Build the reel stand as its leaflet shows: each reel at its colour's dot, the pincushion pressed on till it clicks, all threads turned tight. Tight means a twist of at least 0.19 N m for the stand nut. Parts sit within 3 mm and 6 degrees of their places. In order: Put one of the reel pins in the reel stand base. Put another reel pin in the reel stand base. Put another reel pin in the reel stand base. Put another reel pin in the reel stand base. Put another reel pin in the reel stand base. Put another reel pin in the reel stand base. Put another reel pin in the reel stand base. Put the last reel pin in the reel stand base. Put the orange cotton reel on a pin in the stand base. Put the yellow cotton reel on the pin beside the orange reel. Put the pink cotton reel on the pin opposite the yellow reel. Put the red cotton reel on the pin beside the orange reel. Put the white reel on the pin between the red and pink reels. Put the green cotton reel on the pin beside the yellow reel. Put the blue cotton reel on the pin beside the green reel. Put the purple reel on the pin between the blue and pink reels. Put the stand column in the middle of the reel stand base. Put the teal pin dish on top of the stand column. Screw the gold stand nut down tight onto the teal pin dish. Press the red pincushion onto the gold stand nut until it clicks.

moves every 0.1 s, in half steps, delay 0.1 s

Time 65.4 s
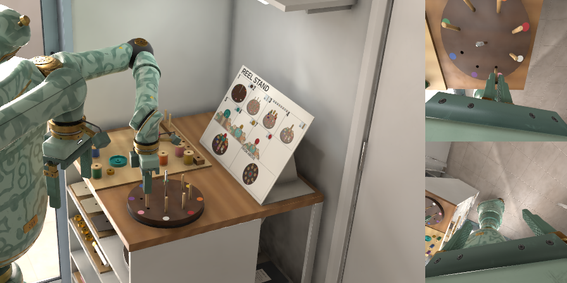C528 R438684530500600500466501406110e390642478 L466752639501600500525500403007e455677708

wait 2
L500500500
L504504501500500502500
L504506501
L502508502
L500510500
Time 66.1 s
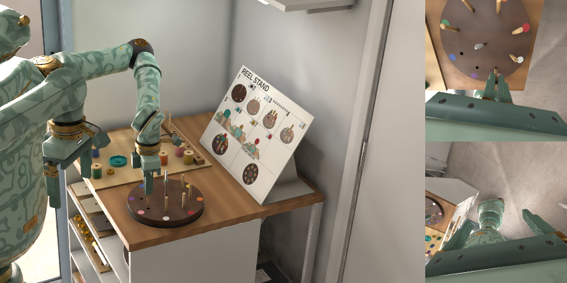C528 R438684530500600500466501406110e390642478 L467753639499600500525500403007e455678707

L500510500
L500510500
L498510500
L498510500
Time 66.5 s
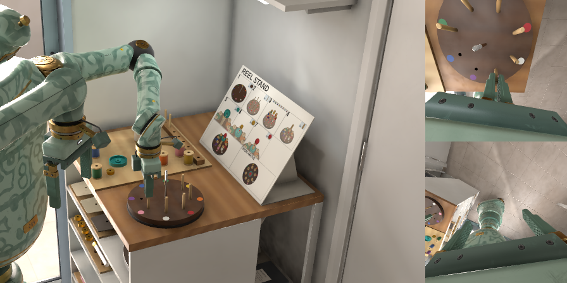C528 R438684530500600500466501406110e390642478 L467755639500600500525500403007e455679707

L500510500
L500510500
L500510502
L500508502
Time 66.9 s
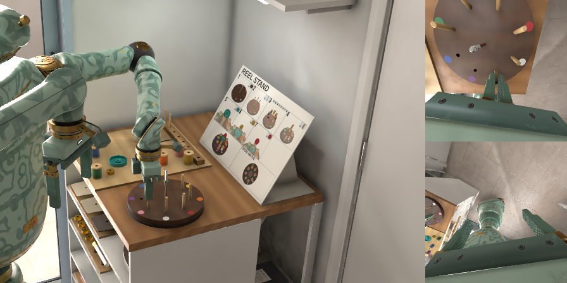C528 R438684530500600500466501406110e390642478 L467757639500600500525500403007e456680707

L498504500
hold
hold
L500500500500500500500
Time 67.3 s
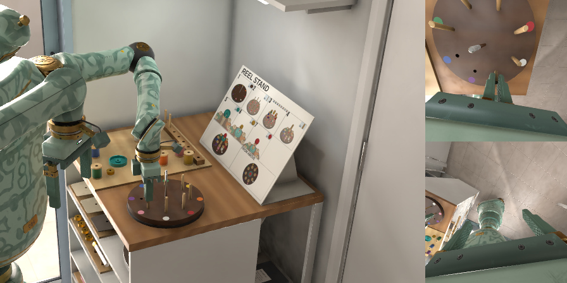C528 R438684530500600500466501406110e390642478 L467758639500600500525500403007e456680706

L500498500500500500510
L500498500500500500509
hold
hold
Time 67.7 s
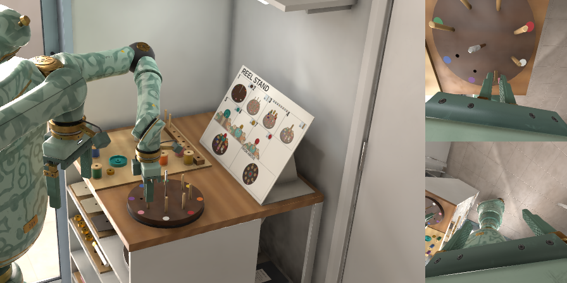C528 R438684530500600500466501406110e390642478 L467758639500600500525500403016e456680706

hold
hold
L498482500
L498460502
L499432504
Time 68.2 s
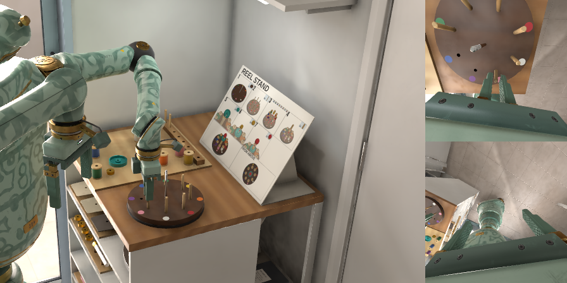C528 R438684530500600500466501406110e390642478 L467755639500600500525500403016e456679707

L500414510
L500418528
L504434552500500500508
L506460580
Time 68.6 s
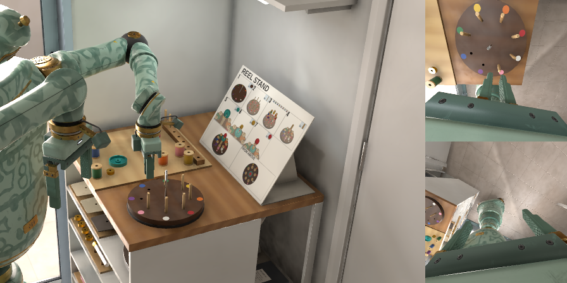C528 R438684530500600501466501406110e390642478 L467739644500600500525500403016e451674711

L507486600
L506502608
L509508610
L509510612
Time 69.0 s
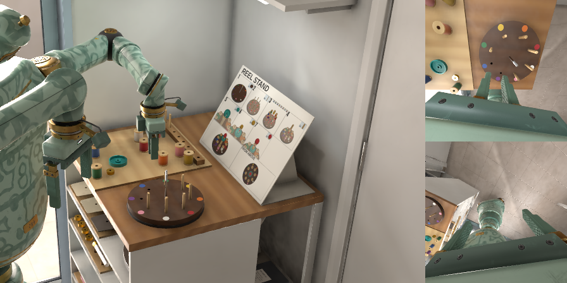C528 R438684531500600501466501406110e390642477 L469736664500600499525499403024e433677724

L509510614e415524525
L507510612e424526518
L509510610e435522512
L509510612e443516509
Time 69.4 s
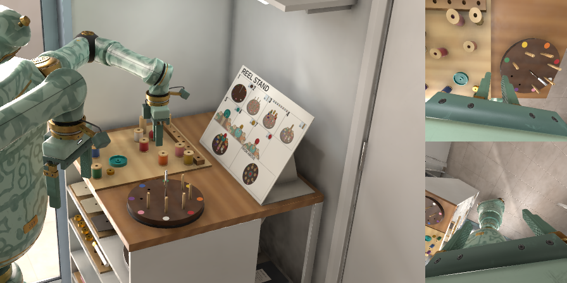C528 R438684531500600501466501406110e390642477 L471738687500600499525499403024e414682730

L507512614e452514505
L507512610e464518501
L509510610e476518500
L509508612e486510500
